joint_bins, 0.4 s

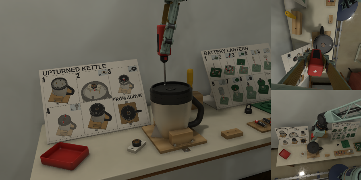R joints -7 22 118 17 31 -53, 698 133 1097, 15 17 -97, -72 69 1, 41. Torso joints 149. Camera 263 846 1194, 61 -74 -29, -79 -62 -7

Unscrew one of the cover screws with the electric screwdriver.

128 128 128 128 128 128 46 128
